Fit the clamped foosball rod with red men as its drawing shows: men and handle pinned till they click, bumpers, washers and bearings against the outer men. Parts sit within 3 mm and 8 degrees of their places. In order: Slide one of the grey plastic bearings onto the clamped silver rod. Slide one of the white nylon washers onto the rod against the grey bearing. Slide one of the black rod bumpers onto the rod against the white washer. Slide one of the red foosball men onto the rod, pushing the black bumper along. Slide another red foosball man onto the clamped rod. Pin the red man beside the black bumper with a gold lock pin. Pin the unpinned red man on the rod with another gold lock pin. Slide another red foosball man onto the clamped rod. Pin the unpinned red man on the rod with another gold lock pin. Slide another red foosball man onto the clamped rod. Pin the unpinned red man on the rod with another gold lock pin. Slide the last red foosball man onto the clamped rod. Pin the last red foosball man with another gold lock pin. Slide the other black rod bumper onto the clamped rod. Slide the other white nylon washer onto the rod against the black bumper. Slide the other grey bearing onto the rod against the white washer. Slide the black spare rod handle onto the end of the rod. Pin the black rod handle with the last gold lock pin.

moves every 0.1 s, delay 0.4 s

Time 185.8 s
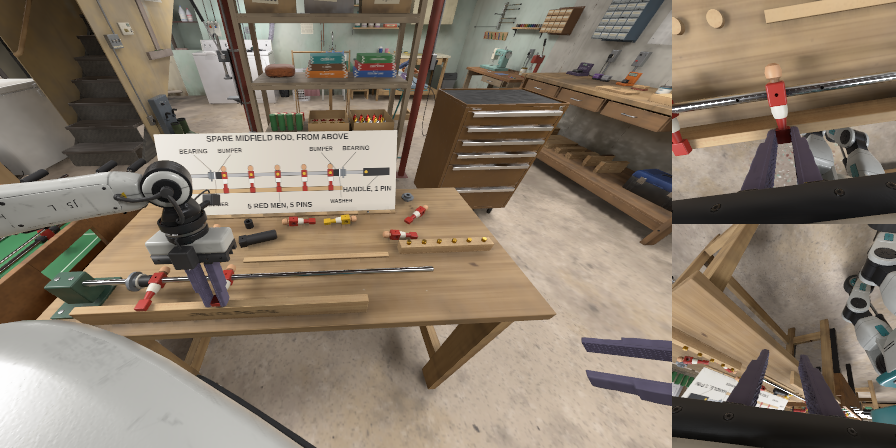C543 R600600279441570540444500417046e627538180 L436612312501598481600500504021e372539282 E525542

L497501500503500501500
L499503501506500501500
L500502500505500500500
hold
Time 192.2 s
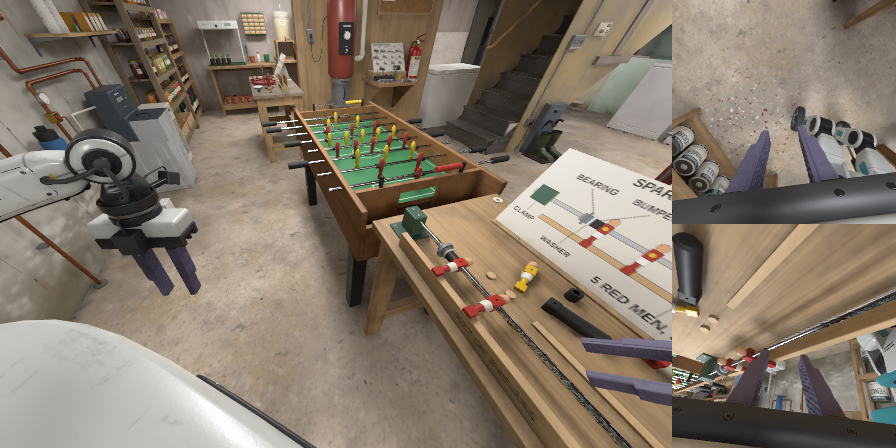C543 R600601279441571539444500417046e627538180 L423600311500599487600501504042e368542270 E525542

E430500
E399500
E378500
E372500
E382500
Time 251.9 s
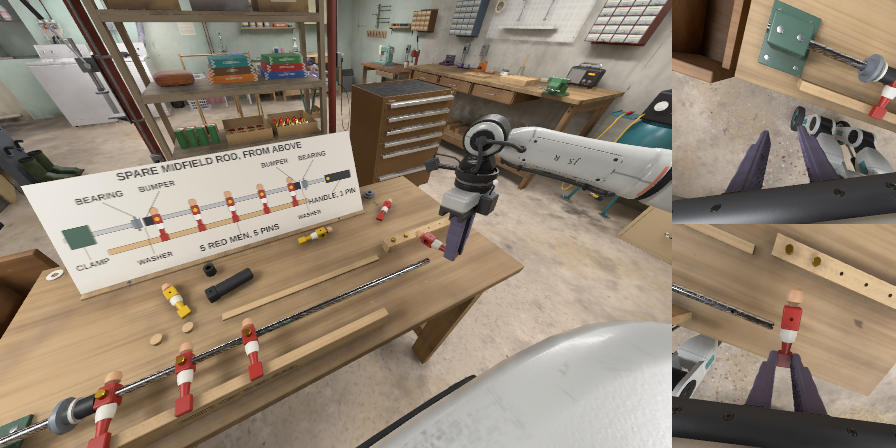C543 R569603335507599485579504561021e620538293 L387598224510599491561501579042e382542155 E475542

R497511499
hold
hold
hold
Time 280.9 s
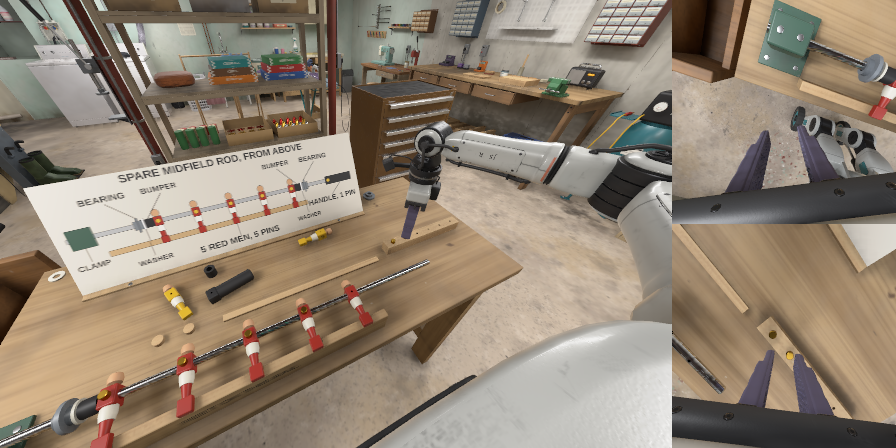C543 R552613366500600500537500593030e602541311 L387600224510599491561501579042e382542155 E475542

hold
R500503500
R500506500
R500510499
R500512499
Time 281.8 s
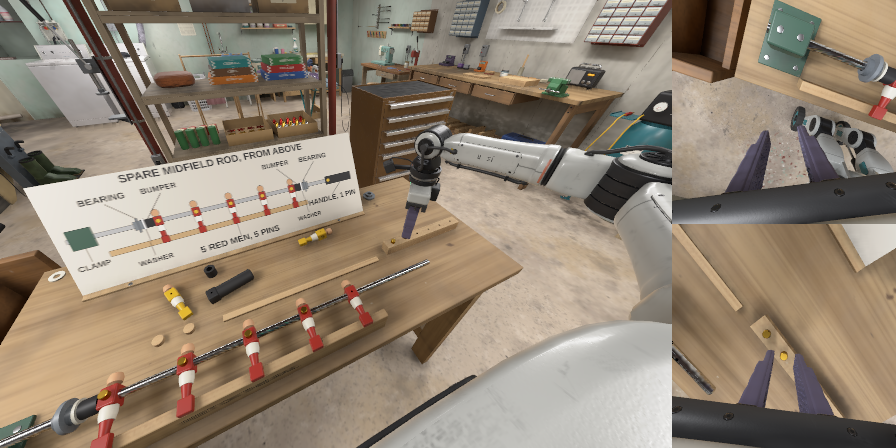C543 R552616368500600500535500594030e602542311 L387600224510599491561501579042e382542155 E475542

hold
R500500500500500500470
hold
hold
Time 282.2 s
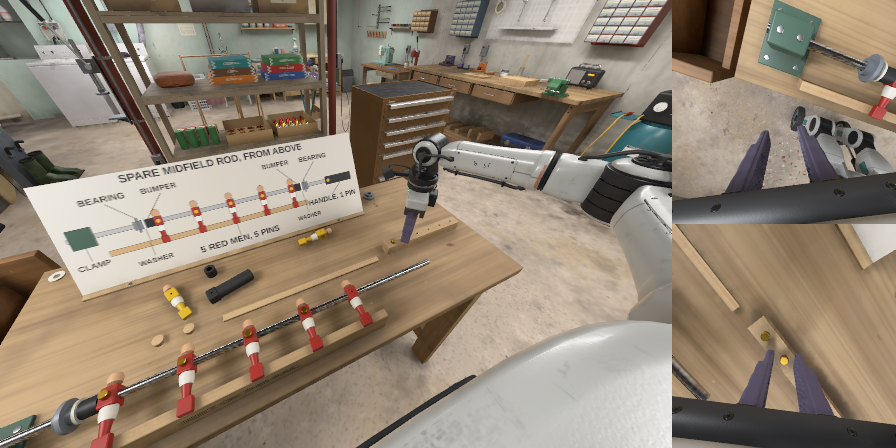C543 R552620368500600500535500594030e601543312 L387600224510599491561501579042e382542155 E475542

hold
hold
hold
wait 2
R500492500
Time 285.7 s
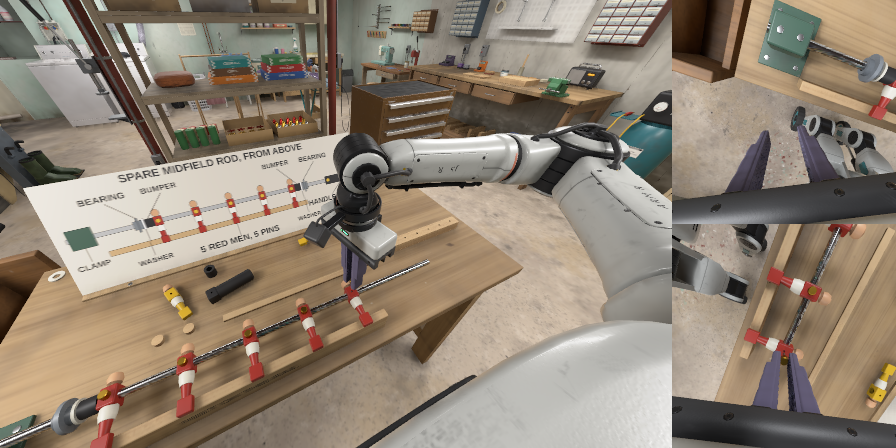C543 R508601316502600501436500577012e582537322 L387599224510599491561501579042e382542155 E475542

R500507500
hold
hold
R500505500
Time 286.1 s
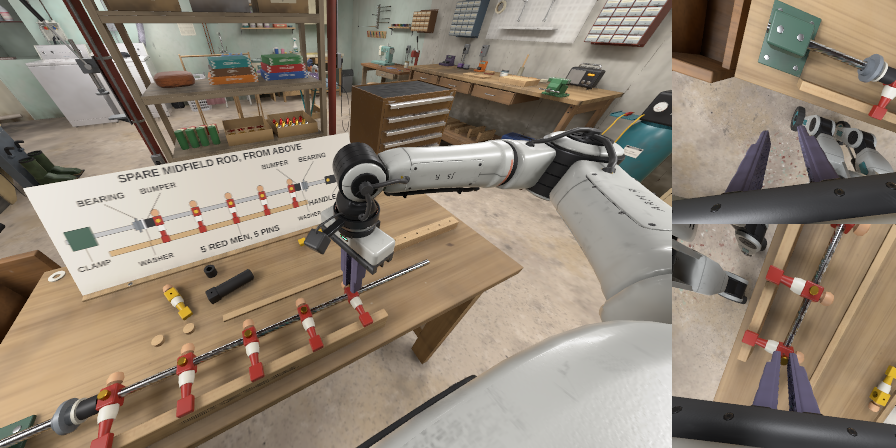C543 R508604316502600501436500577012e582538322 L387599224510599491561501579042e382542155 E475542

R500508501
R500511501
R500511500
R500513500
R500515500499500500500
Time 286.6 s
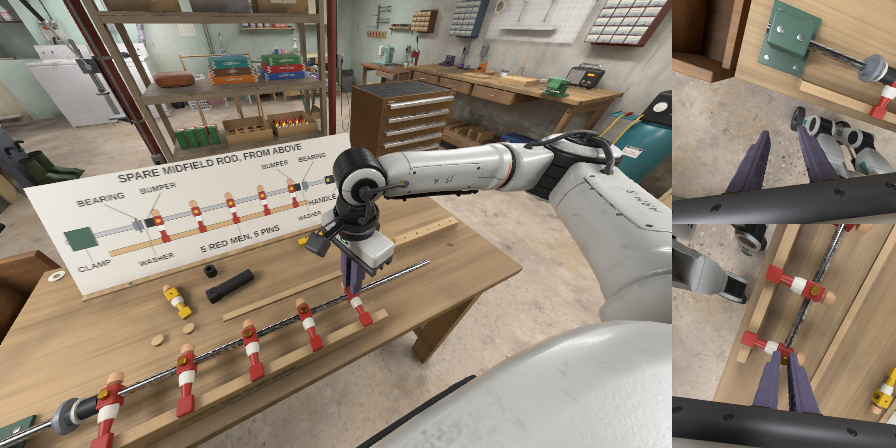C543 R508606316502600502436500577012e582539322 L387600224510599491561501579042e382542155 E475542

R500511500
R500511500
hold
hold
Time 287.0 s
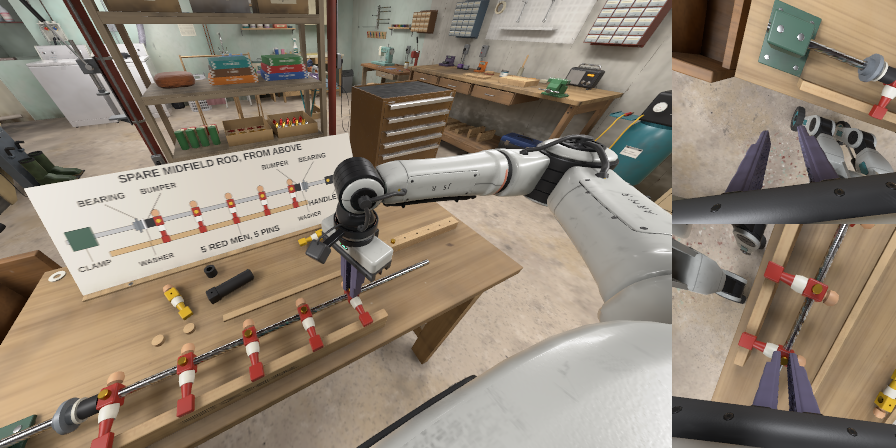C542 R508609316502600502436500577012e582541322 L387600224510599491561501579042e382542155 E475542

R500506500
R500503500499500499518
R500502500
hold
hold
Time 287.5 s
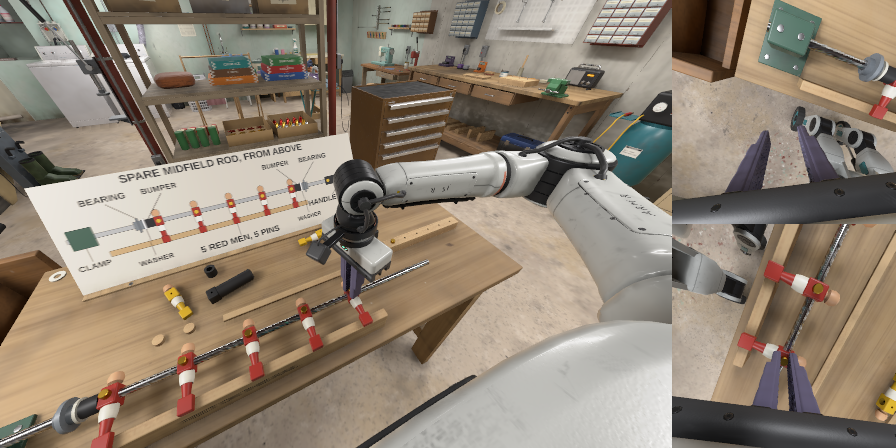C542 R508610317502600501436500577012e582541322 L387600224510599491561501579042e382542155 E475542

R500499500
R499490500500501501500
R493483502500502502516
R474489507501506506500
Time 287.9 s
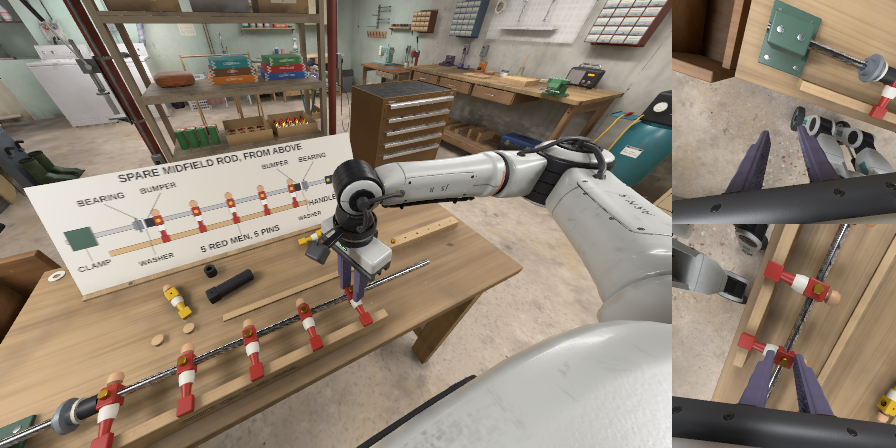C543 R508610316502600501436501577030e582541322 L387599224510599491561501579042e382542155 E475542

R454498512501511511500
R441504515500513514500e475507506
R436507517499514516500e473509506 Le501498499
R435508517499515517500
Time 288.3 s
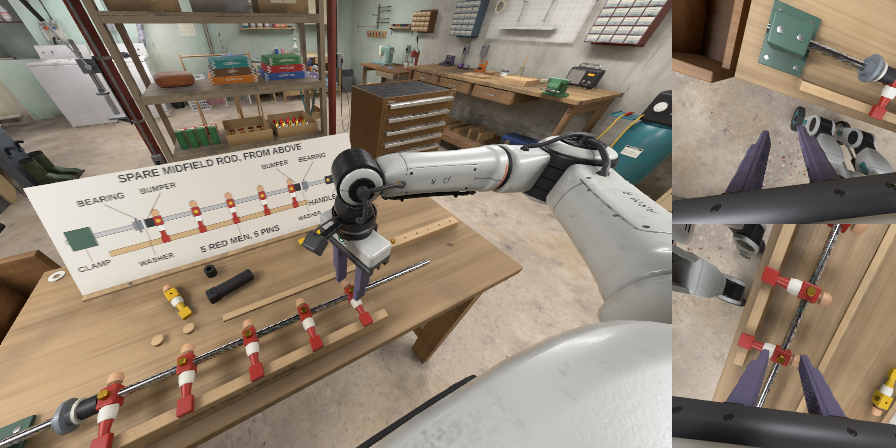C543 R506605317500600501438499579046e581540322 L387599224510599491561501579042e382542155 E475542

R435508517498515517500
R434506517497515517500
R435507517496514517500
R435507517495514518500
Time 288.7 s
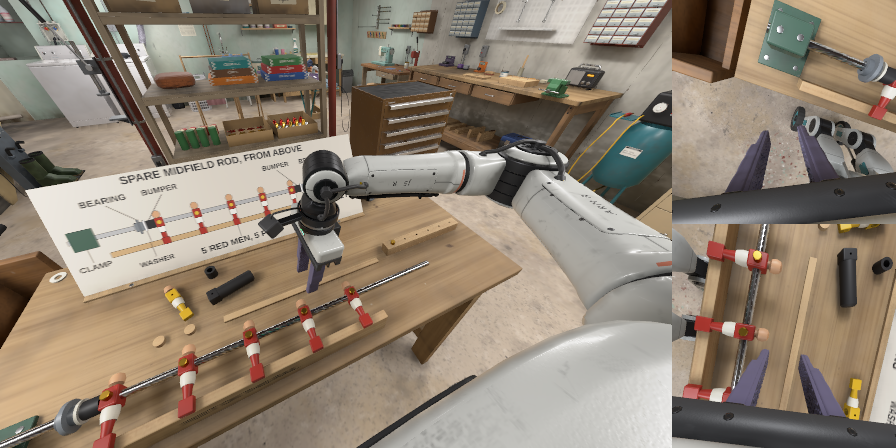C543 R483608323482598502454490588046e570544325 L387601224510599491561501579042e382542155 E475542

R435506517495514518500
R437506516495513517500
R439505516494512517500
R448504514494510515500
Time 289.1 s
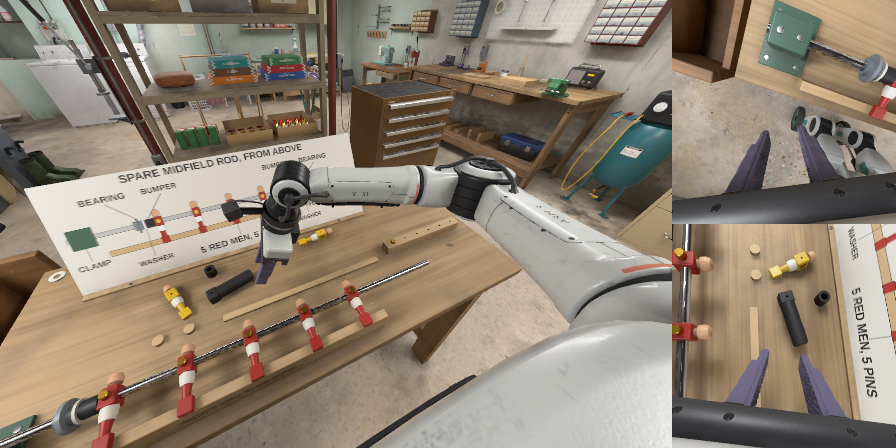C543 R455611330460591504478487597046e557550326 L387600224510599491561501579042e382542155 E475542

R459504511495508512500
R472503508497505508500
R484501505499503505500
R493500503
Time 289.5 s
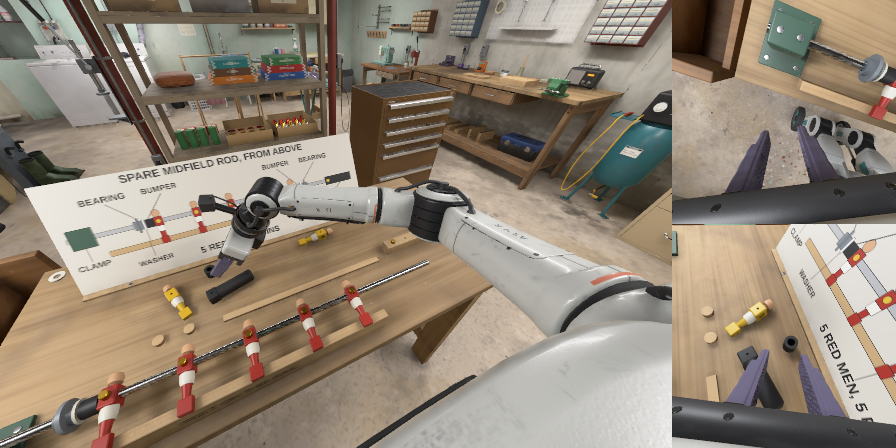C543 R424613339437578505502495600046e542559322 L387600224510599491561501579042e382542155 E475542

R498500501
hold
hold
hold
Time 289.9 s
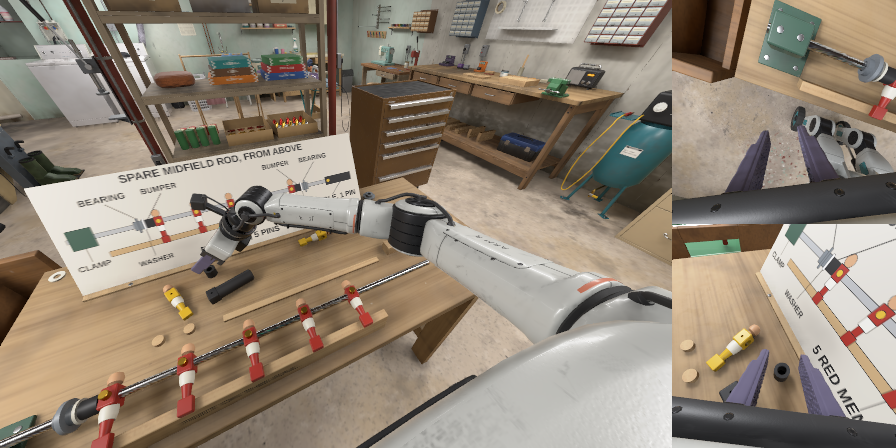C543 R413614341430571506509500600046e534564319 L387600224510599491561501579042e382542155 E475542

hold
R500503500
R500507500
R500511500
R500514500
R499515500
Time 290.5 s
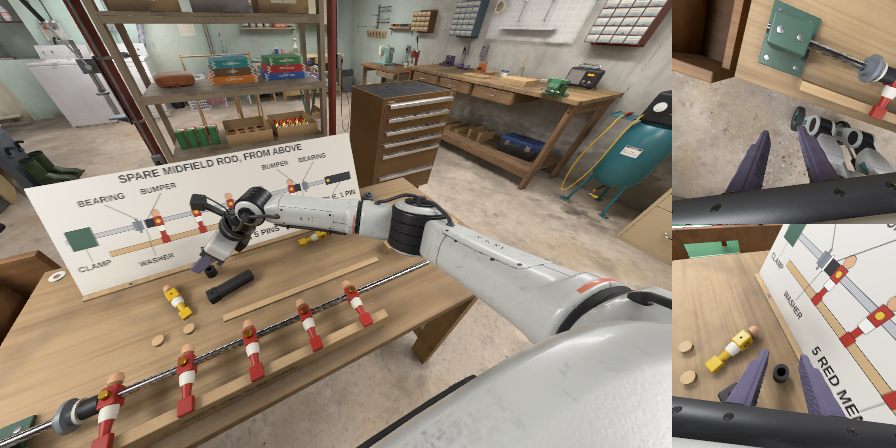C543 R413614342430571507509500600046e533564318 L387600224510599491561501579042e382542155 E475542

R499515500
R500513500
R500510500
R500506500
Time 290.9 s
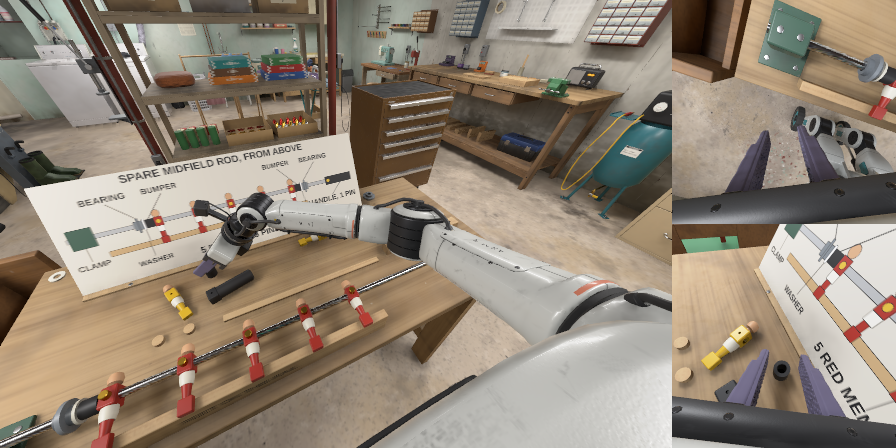C543 R413619342430571507509500600046e533566318 L387600224510599491561501579042e382542155 E475542

R500503500
hold
hold
R500500500500500500460
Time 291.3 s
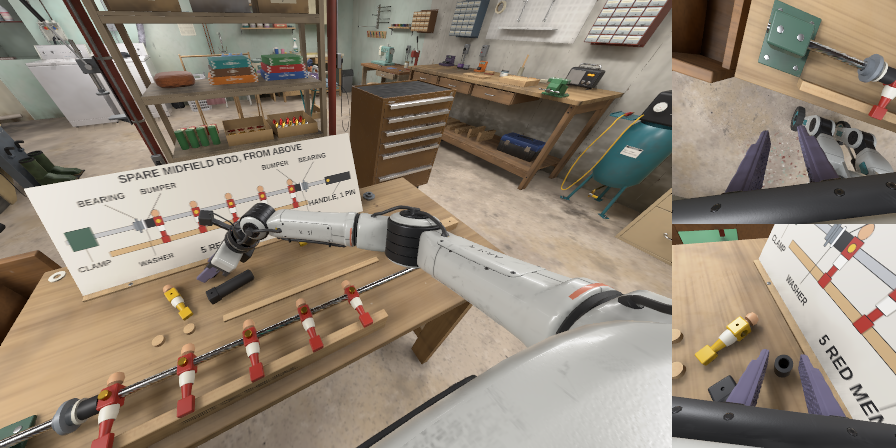C543 R413625342430571507509500600046e532568316 L387600224510599491561501579042e382542155 E475542

R500500500500500500460
R500500500500500500460
hold
R500500500500500500467
hold
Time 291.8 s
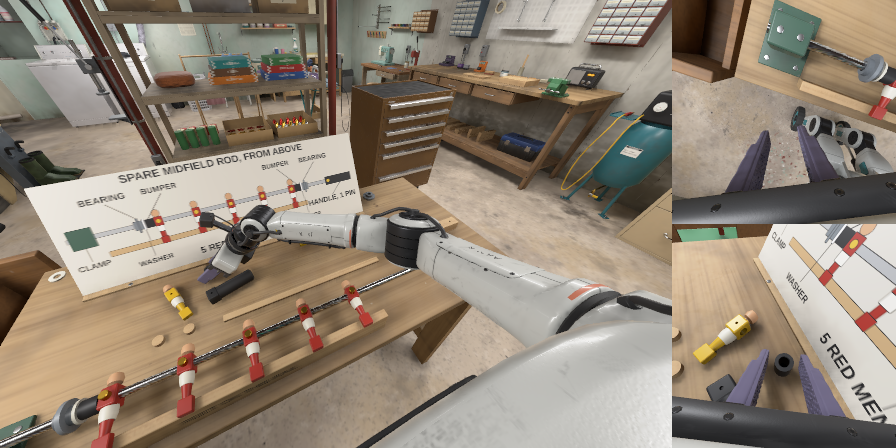C543 R413625342430571507509500600046e532569316 L387600224510599491561501579042e382542155 E475542

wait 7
R501500500
hold
hold
hold
R500495500
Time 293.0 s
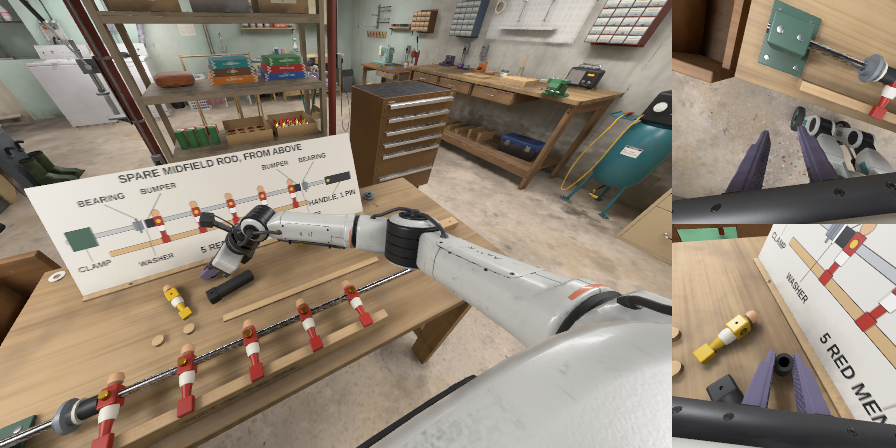C543 R413625342430571507509500600026e532569316 L387600224510599491561501579042e382542155 E475542

R500488500
R502478500499501500500
R507472499497502500500
R521475500491507501500
R536482501484512501500
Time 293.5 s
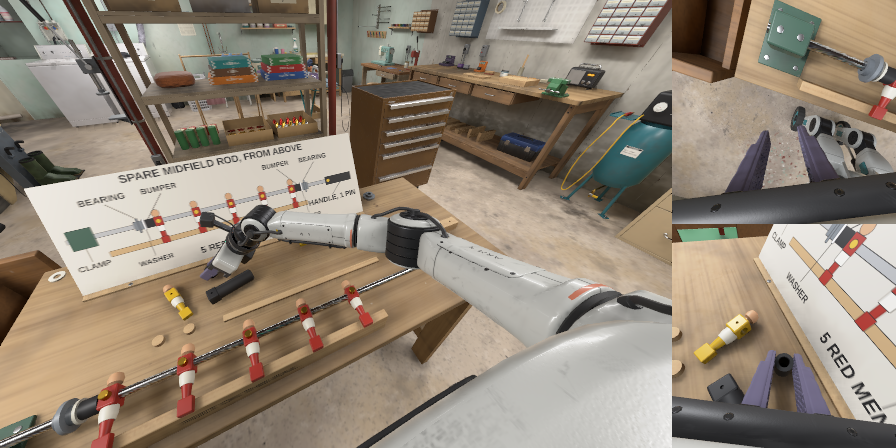C543 R413625342430571507509500600026e532569316 L387600224510599491561501579042e382542155 E475542

R550490500479515501500
R558494500475518500500e555501505
R561495500474519500500e557499501
R562496500474519499500
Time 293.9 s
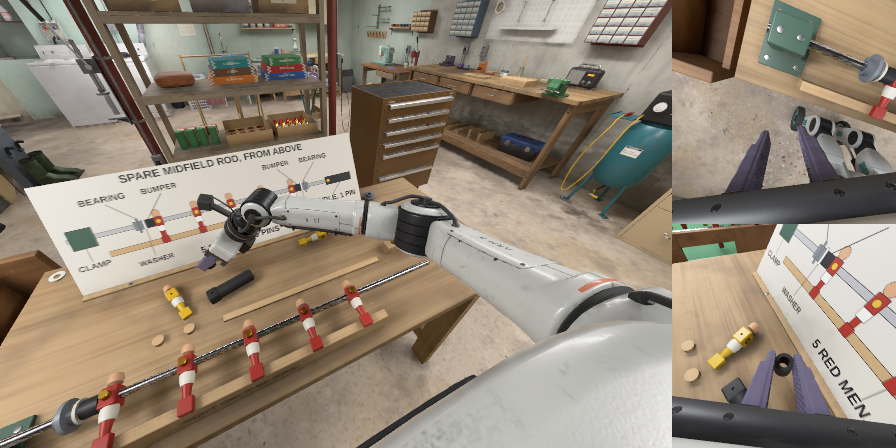C543 R418614342430571507515506599026e538565320 L387600224510599491561501579042e383542155 E475542

R562496500473520498500
R562496500473520498500
R562495500473519498500
R562495500473519497500
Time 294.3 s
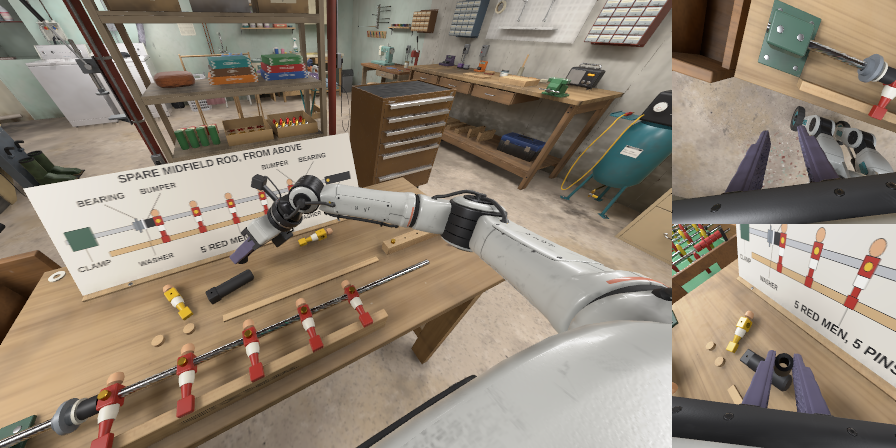C543 R438610342430571502537534586026e562565322 L387600224510599491561501579042e382542155 E475542

R562496500474520496500
R562495500474520496500
R562495500474520495500
R562495500474520495500
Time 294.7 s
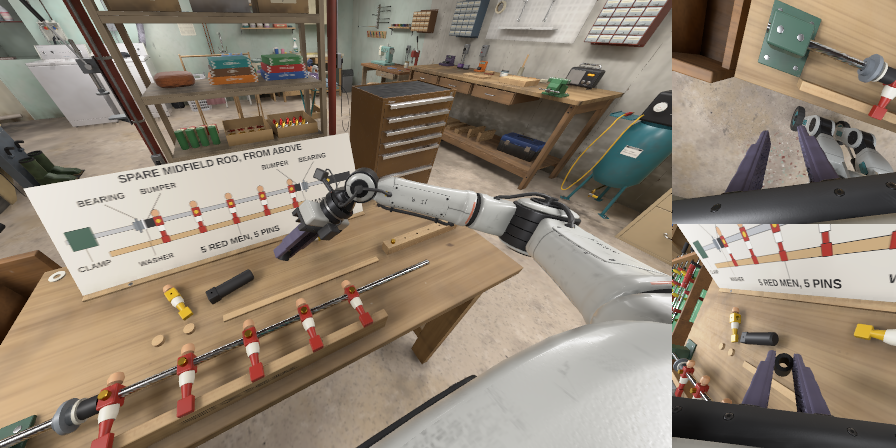C543 R469608342430571494561564546026e585563316 L387600224510599491561501579042e382542155 E475542

R562495501474520494500
R562495501474519494500
R562495501474519494500
R562495501475520493500
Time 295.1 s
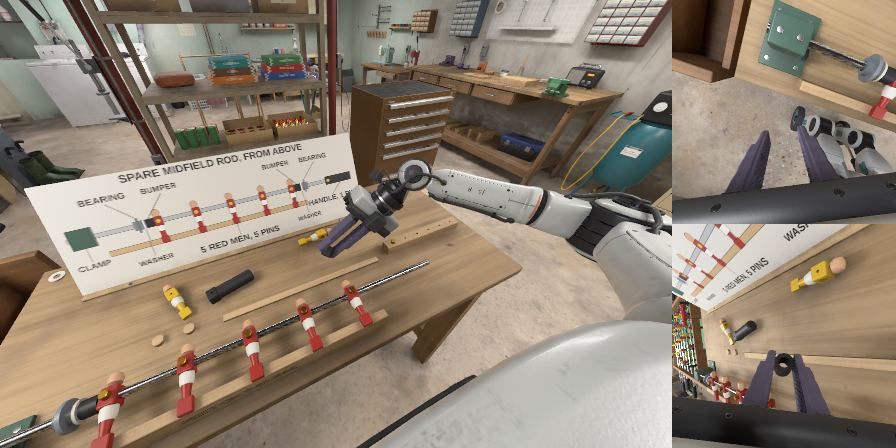C543 R497605342432572488573569498026e604556307 L387600224510599491561501579042e382542155 E475542

R562495501475520492500
R562495501475520491500
R561496500476519491500
R557498500477517491500
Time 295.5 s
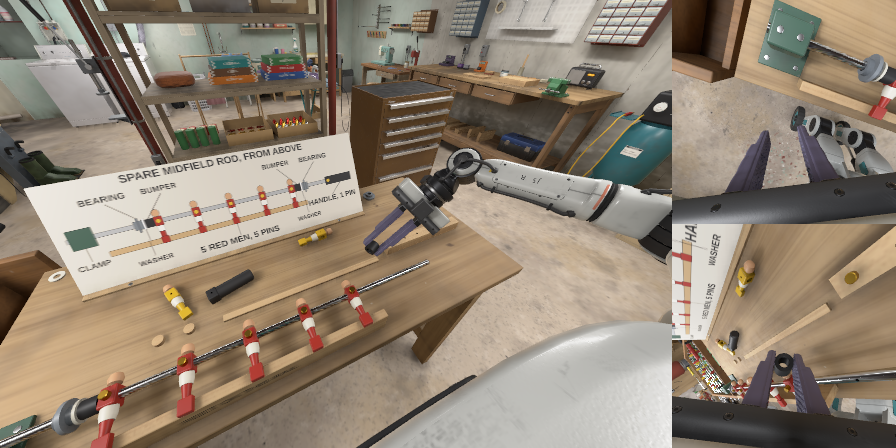C543 R521603342432571481571556457026e616548296 L387600224510599491561501579042e382542155 E475542

R541506500483513493500
R524514499489508496500
R510516499495504498500
R502514500
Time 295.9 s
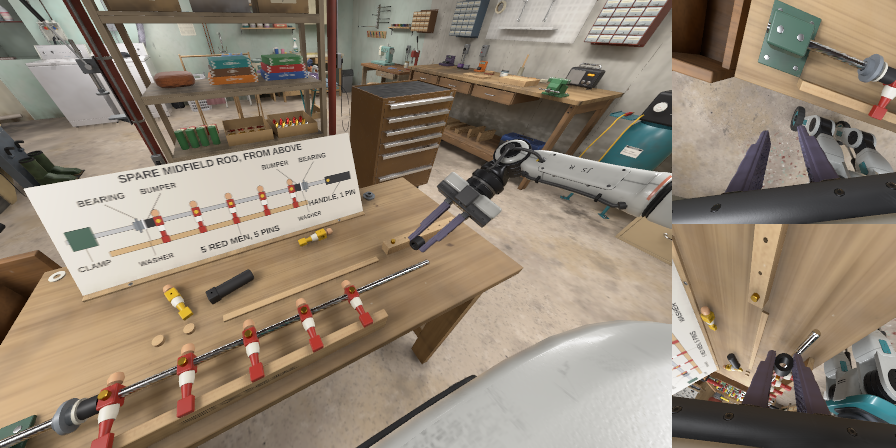C543 R548601342434571475556525421026e622542289 L387600224510599491561501579042e382542155 E475542

R499509500500500499500
hold
R500500500
hold
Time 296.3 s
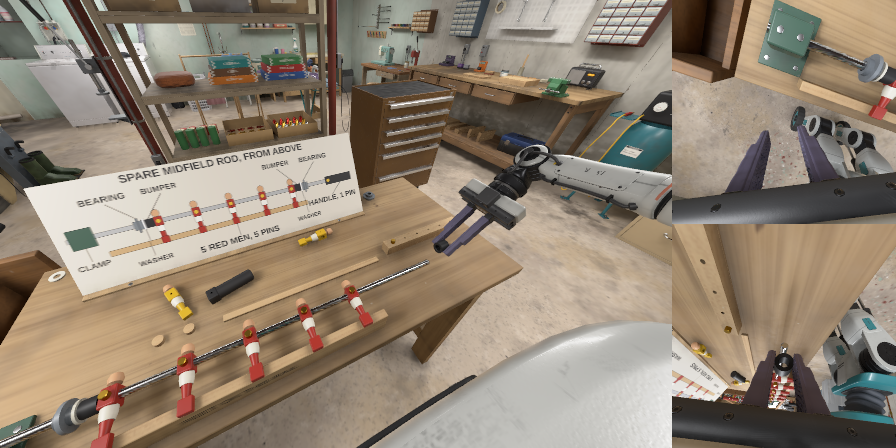C543 R564605341435570470542501409026e622542289 L387600224510599491561501579042e382542155 E475542

R500500500
R500504500
R499509500
R498513499
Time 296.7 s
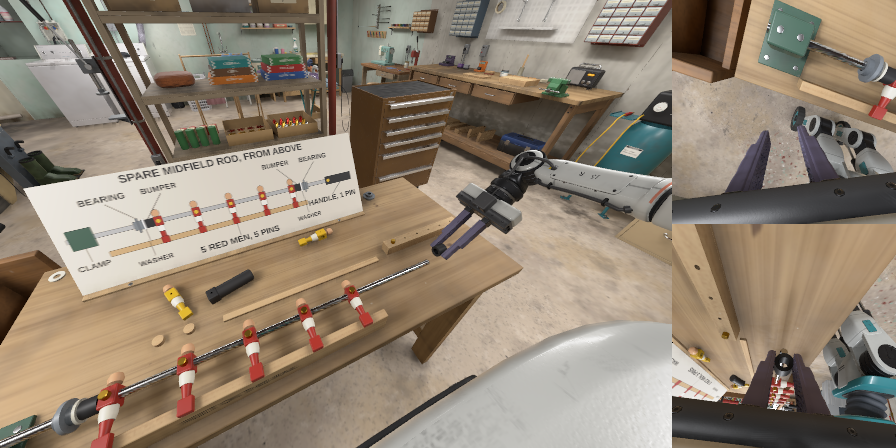C543 R564607341435570470542501409026e622543289 L387600224510599491561501579042e382542155 E475542

R497515499
R498513499500501500500
R498510499
R499507499
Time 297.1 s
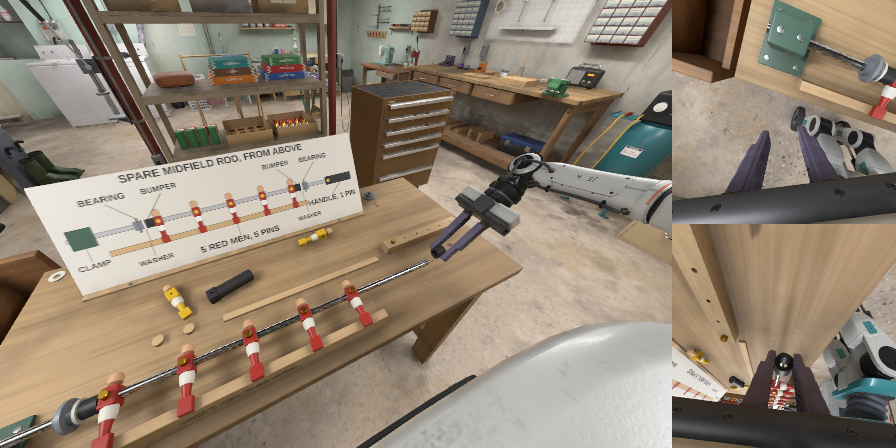C543 R563609341435570470542501409026e622543290 L387600224510599491561501579042e382542155 E475542

R499504500
R497501499
R494500497
R493499496
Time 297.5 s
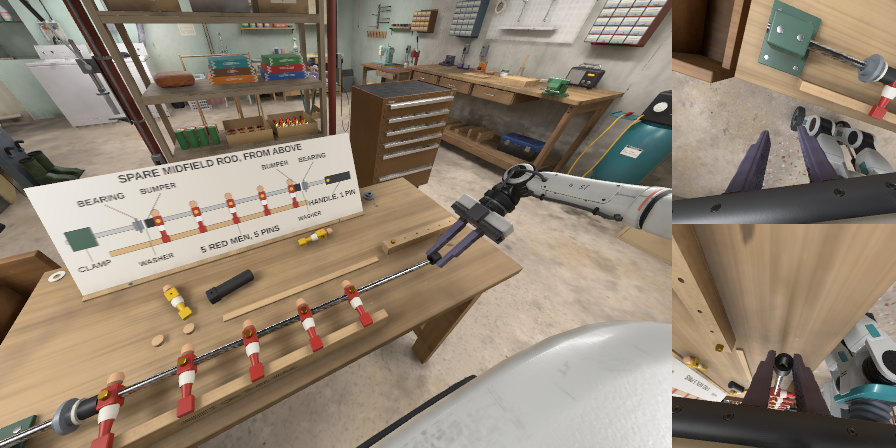C543 R563615341435570471542501409026e621545290 L387600224510599491561501579042e382542155 E475542

R491500496
R488500495
R484500492
R478500489
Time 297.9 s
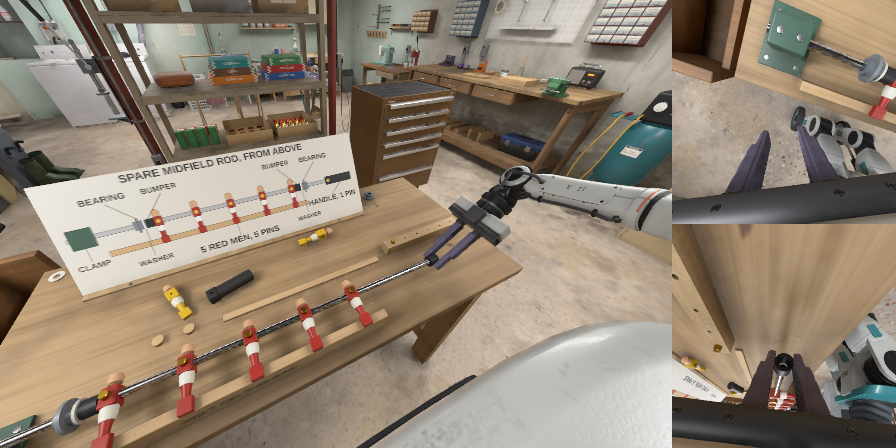C543 R561615340435570471541501409026e621545290 L387600224510599491561501579042e382542155 E475542

R472500487
R470500486
R469500485
R468500485
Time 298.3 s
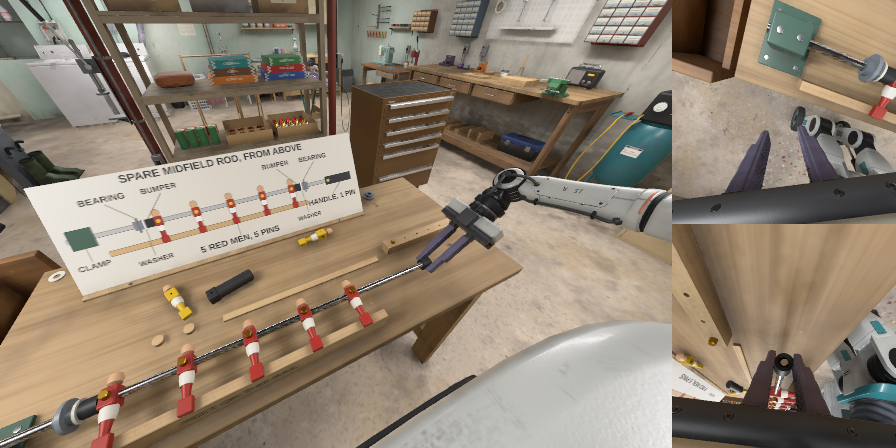C543 R554615337435570471541501409026e622544289 L387600224510599491561501579042e382542155 E475542

R470500486
R476500489
R482500491
R489500494
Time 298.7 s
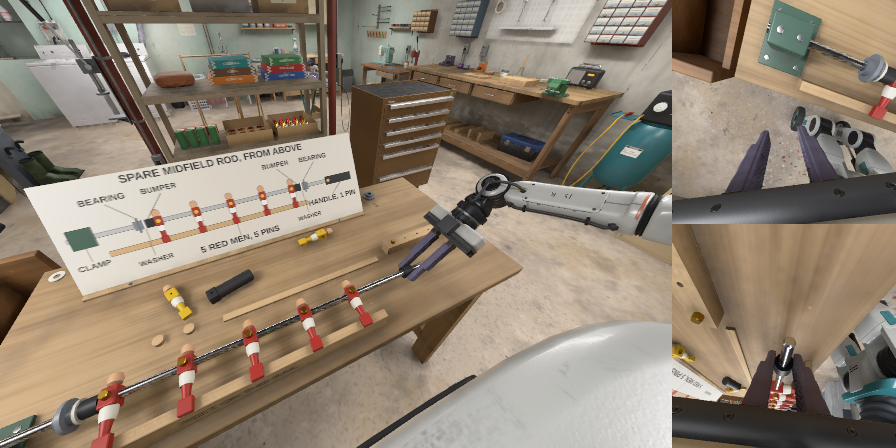C543 R541615331435570471542501409026e622544289 L387600224510599491561501579042e382542155 E475542

R495500497
R498500499
hold
hold
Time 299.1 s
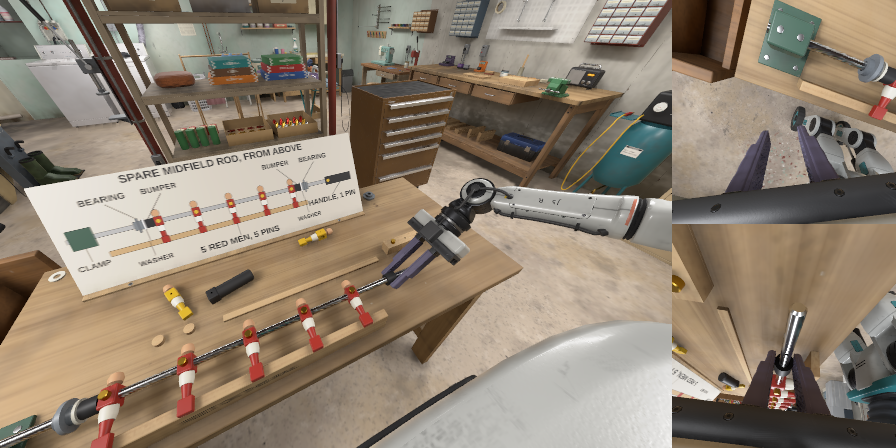C543 R531615326435570471541501409026e621546291 L387600224510599491561501579042e382542155 E475542

R500500500500500500520
hold
hold
hold
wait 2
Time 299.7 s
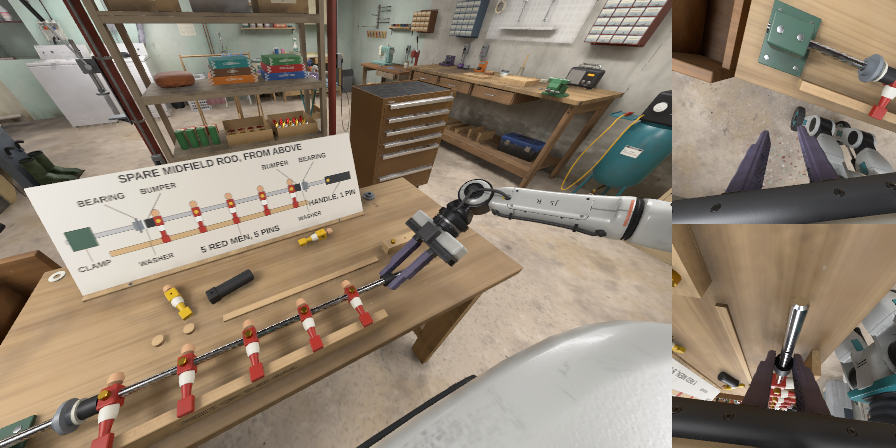C543 R530615326435570471541501409026e621546291 L387600224510599491561501579042e382542155 E475542

R500499500
R502495501
R504489502
R507481503
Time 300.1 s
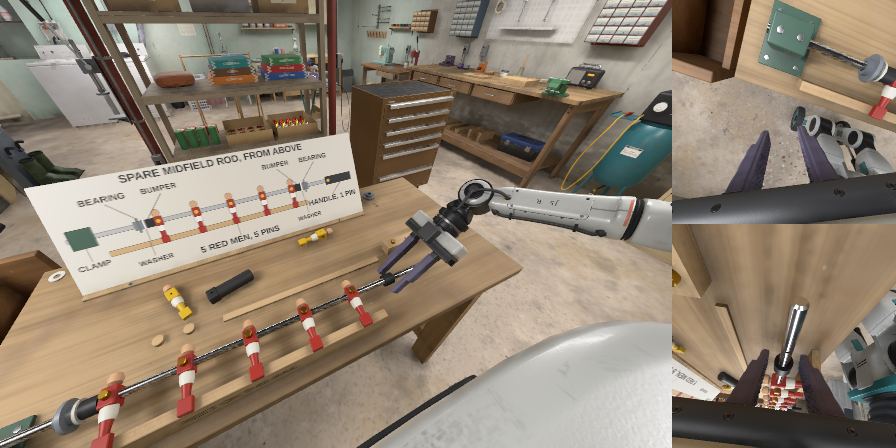C543 R530615326435570471541501409046e621546291 L387600224510599491561501579042e382542155 E475542

R509474504
R506473503
R503478501
R501487500
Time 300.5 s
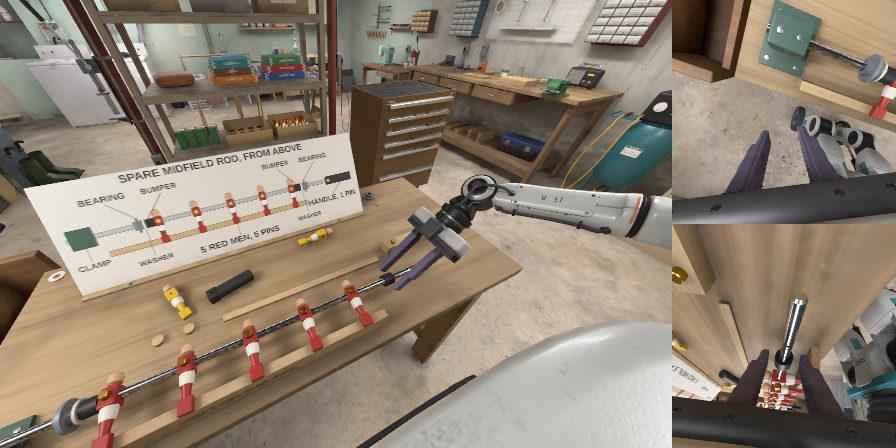C543 R531612326435570471542501409046e621545290 L387600224510599491561501579042e382542155 E475542

hold
hold
hold
B500500497
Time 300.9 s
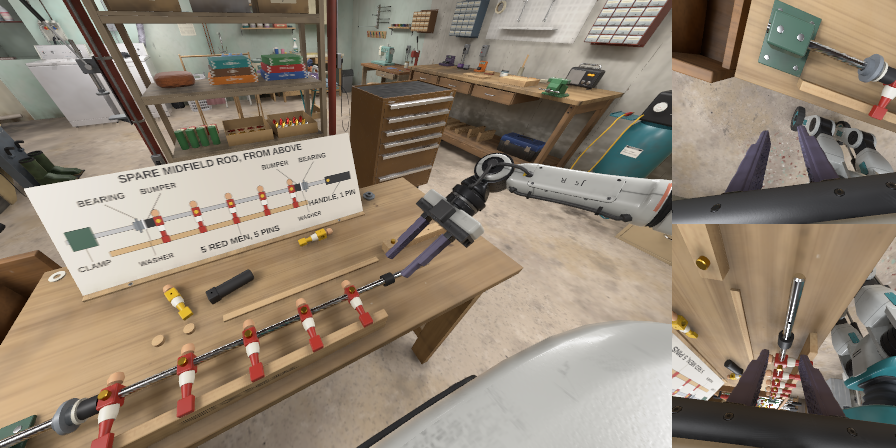C543 R534601327435571471541501409046e623542288 L387600224510599491561501579042e382542155 E475542

B500500486
B500500472
B500500458
R501500500 L500500501 B500500446
L500500501 B501500437
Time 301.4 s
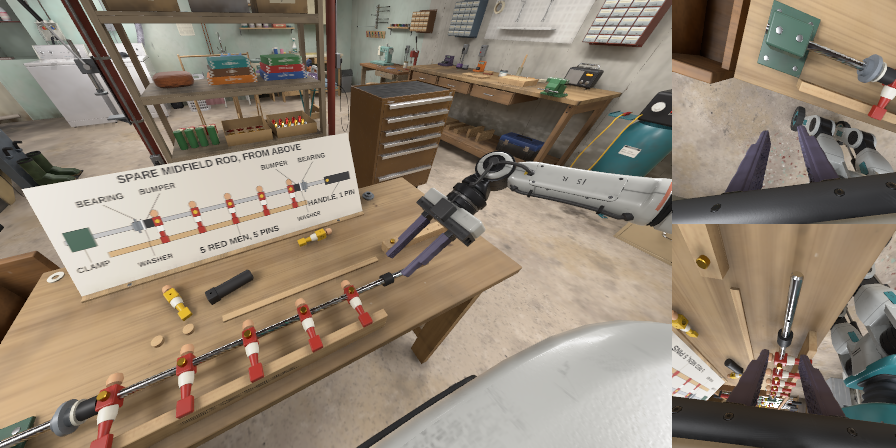C543 R534601327435570471541501409046e623541288 L387600224510599491561501579042e382542155 E475542

B501500432
L500500501 B500500430
B500500432
B500500436
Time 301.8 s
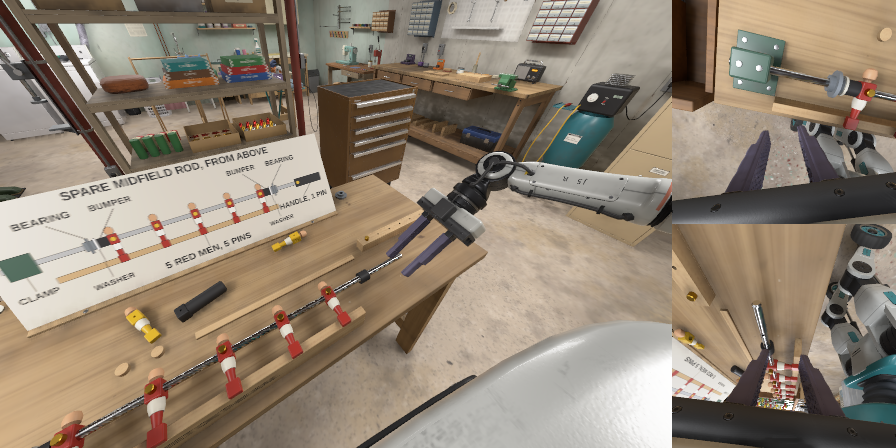C543 R534601327435570471541501409046e621541291 L387600224510599491561501579042e384542152 E475542

R500500500 B500500443
B501500454
L500500499 B501500467
R499500500 L500500499 B500500481
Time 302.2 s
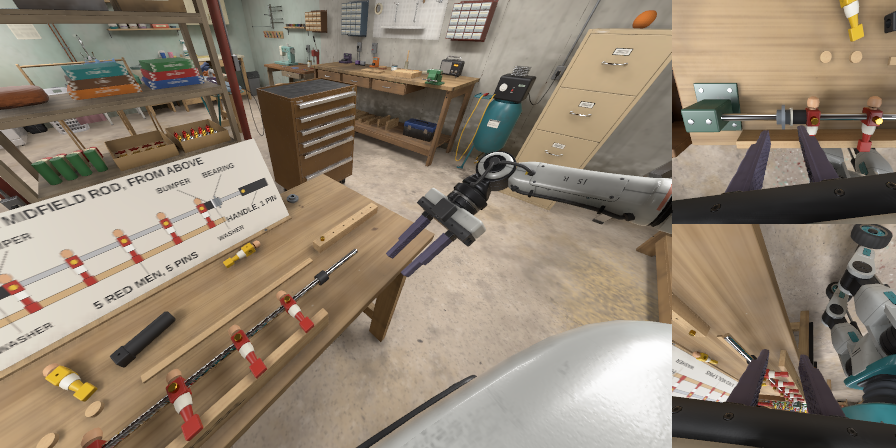C543 R534601327435570471541501409046e621541291 L387600224510599491561501579042e383542152 E475542

R499500500
R499500500 L500500499
hold
L500500500
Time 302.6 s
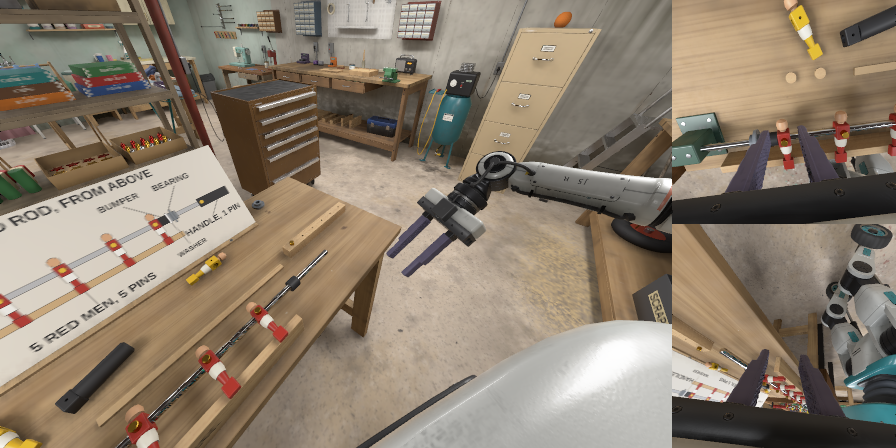C543 R534601327435570471541501409046e622541289 L387600224510599491561501579042e382542154 E475542

hold
hold
hold
E514500
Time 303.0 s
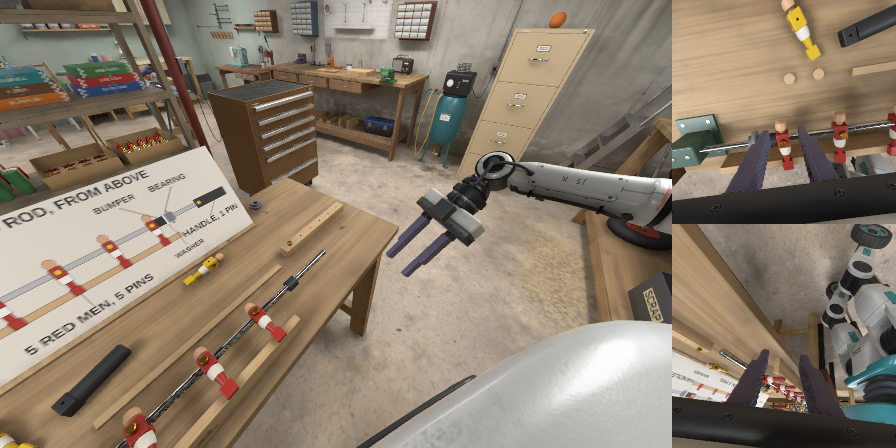C543 R534601327435570471541501409046e623542288 L387600224510599491561501579042e382542155 E475542

E541500
E575500
E601500
E610500
E600500
E572500
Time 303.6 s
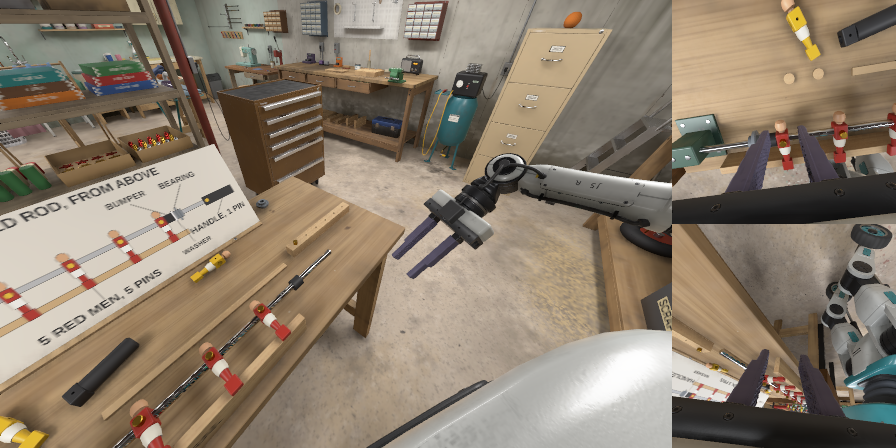C543 R539601325433570475536501407046e626542281 L387600230509599491566501575042e378542162 E478542

hold
hold
hold
hold
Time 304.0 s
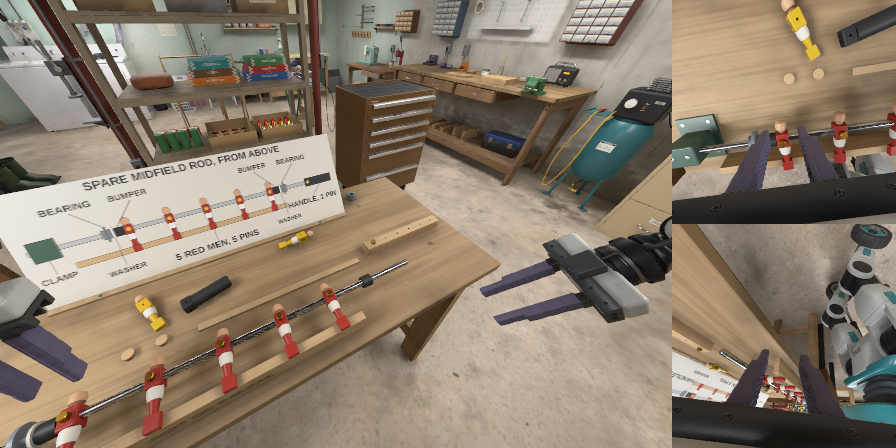C543 R577601298429570506492501400046e636542221 L398600278504599488592501540042e361542220 E504542

hold
hold
hold
L491501504503500501508
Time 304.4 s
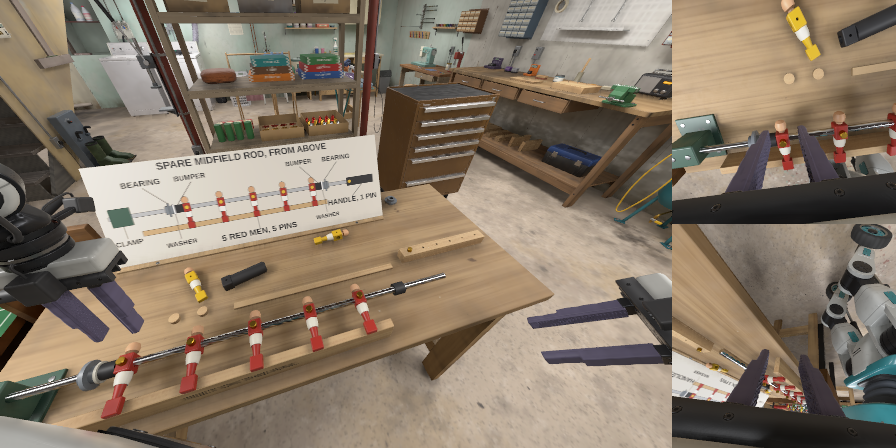C543 R586601287431570516479501402046e634542202 L406600292503599487596501527042e362542239 E512542

L481502509507500502500
L465503517512500503500
L451503524516500505500e503509467
L444503527519500506500e506513464
L442503528521500506500e508513463
L440503528521500506500e509512466
